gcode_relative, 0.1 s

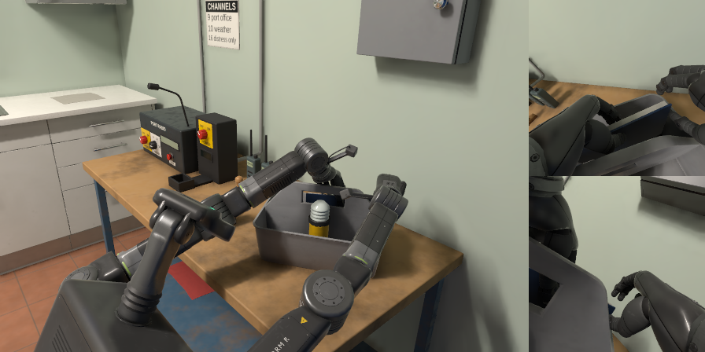R 916 -10 163, 52 37 -77, 68 37 64, 34, tips 15 23 124, 24 71 125, 6 72 125, -10 40 66, -22 39 60. L 852 78 138, 22 -31 -92, -79 -61 2, 10, tips 15 -34 125, 24 -59 125, 5 -59 124, -10 -43 55, -22 -42 51. Camera -3 -591 667, 59 71 -39, 77 -64 1

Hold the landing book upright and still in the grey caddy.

T1 G91 G1 X0.8 Y1.1 Z-2.7 A0.0 B0.0 C0.0 S31.3
T2 G91 G1 X0.0 Y0.0 Z0.0 A0.0 B0.0 C0.0 S0.0
